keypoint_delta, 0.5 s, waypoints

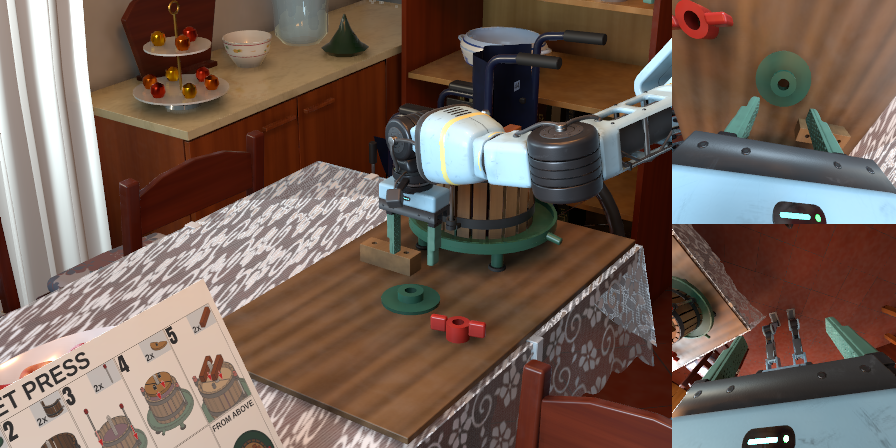R 633 488 2078, 0 100 0, 80 0 60, 110. L 110 807 1619, 0 100 1, -79 0 62, 66. Base. Camera 906, -1 42 91, 100 3 0

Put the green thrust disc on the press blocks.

R500500500 L492538485500500499500500498 B500500500
